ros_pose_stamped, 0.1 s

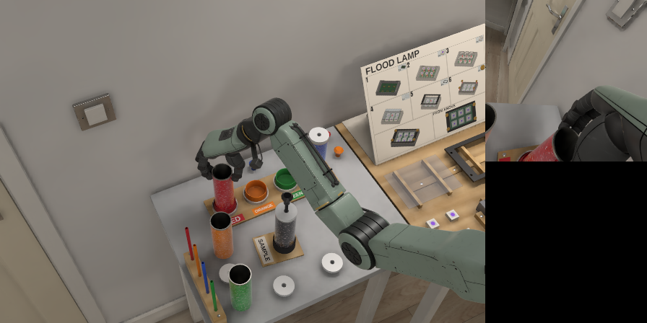R 656 393 165, 0 0 -100, 46 89 0, 45, tips 19 22 149, 31 86 150, 8 87 150, -13 51 67. Camera -217 495 1339, 60 -11 -79, -21 -98 -2
pose: {position: {x: 0.6564, y: 0.3926, z: 0.1649}, orientation: {x: -0.236, y: -0.972, z: -0.001, w: 0.001}}
gripper: {position: 0.0455}
thumb: {thumb_x: 0.0193, thumb_y: 0.0221, thumb_z: 0.1486}
index: {index_x: 0.0305, index_y: 0.0864, index_z: 0.1501}
middle: {middle_x: 0.0082, middle_y: 0.0870, middle_z: 0.1499}
ring: {ring_x: -0.0134, ring_y: 0.0510, ring_z: 0.0673}

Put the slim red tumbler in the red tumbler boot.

pose: {position: {x: 0.6578, y: 0.3927, z: 0.1568}, orientation: {x: -0.232, y: -0.973, z: -0.004, w: 0.005}}
gripper: {position: 0.0307}
thumb: {thumb_x: 0.0205, thumb_y: 0.0404, thumb_z: 0.1454}
index: {index_x: 0.0296, index_y: 0.0777, index_z: 0.1487}
middle: {middle_x: 0.0079, middle_y: 0.0778, middle_z: 0.1478}
ring: {ring_x: -0.0134, ring_y: 0.0510, ring_z: 0.0672}
